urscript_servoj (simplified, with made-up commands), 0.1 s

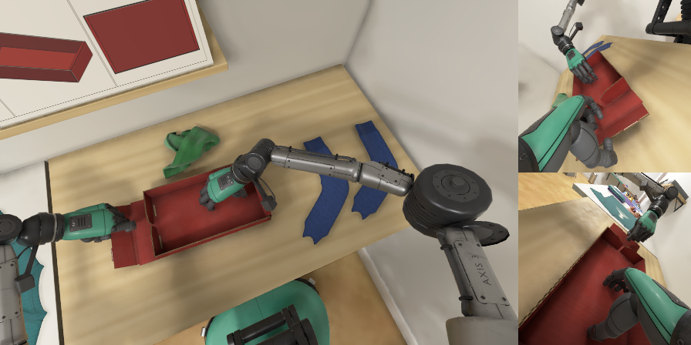R joints 79 36 -92 83 107 -48 -54, 505 -41 16, 1 1 -100, 4 100 1, 81, tips 16 -3 124, 21 91 125, 4 95 125, -13 95 122, -28 95 107. L joints 44 32 -19 70 79 -96 -83, 522 242 35, -1 -8 -100, 6 100 -8, 23, tips 17 -20 107, 17 -72 108, 6 -43 74, -10 -40 66, -21 -39 60. Torso joints 241. Base. Camera 300 -54 676, 35 -14 -93, -38 -93 0
right: servoj([1.3803, 0.6247, -1.6114, 1.4466, 1.8631, -0.8434, -0.9349])
right: rq_move(40)
right: set_thumb([0.016, -0.003, 0.124])
right: set_index([0.021, 0.091, 0.125])
right: set_middle([0.004, 0.095, 0.125])
right: set_ring([-0.013, 0.095, 0.122])
right: set_little([-0.028, 0.095, 0.107])
left: servoj([0.7618, 0.5529, -0.3258, 1.2149, 1.3736, -1.6831, -1.4494])
left: rq_move(194)
left: set_thumb([0.017, -0.020, 0.107])
left: set_index([0.017, -0.072, 0.108])
left: set_middle([0.006, -0.043, 0.074])
left: set_ring([-0.010, -0.040, 0.066])
left: set_little([-0.021, -0.039, 0.060])
set_torso([0.241])
set_base([0.000, 0.000, 0.0000])

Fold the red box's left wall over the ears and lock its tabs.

right: servoj([1.3606, 0.6077, -1.6264, 1.4140, 1.8555, -0.8418, -0.9520])
right: rq_move(48)
right: set_thumb([0.015, 0.001, 0.125])
right: set_index([0.021, 0.093, 0.125])
right: set_middle([0.004, 0.093, 0.125])
left: servoj([0.7811, 0.5415, -0.3302, 1.2450, 1.3748, -1.6994, -1.3989])
left: rq_move(204)
left: set_thumb([0.017, -0.024, 0.106])
left: set_index([0.016, -0.072, 0.108])
left: set_little([-0.021, -0.040, 0.060])
set_torso([0.240])
set_base([0.000, 0.000, -0.0001])
